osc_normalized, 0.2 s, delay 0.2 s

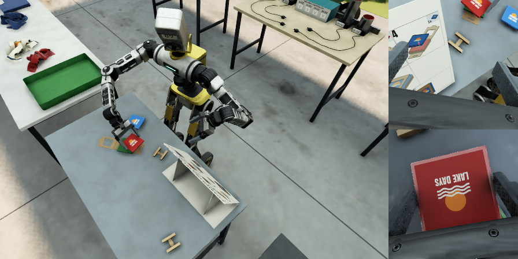R 500 11 74, -4 56 -83, 100 7 -1, 99. L 353 355 307, 46 -60 -65, -79 -62 2, 110. Base. Camera 902 823 1256, -47 -39 -79, -63 78 0

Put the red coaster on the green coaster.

[0.038, -0.093, -0.012, 0.004, 0.005, 0.214, -0.60, 0.000, 0.000, 0.000, 0.000, 0.000, 0.000, -1.00, 0.000, 0.000, 0.000]
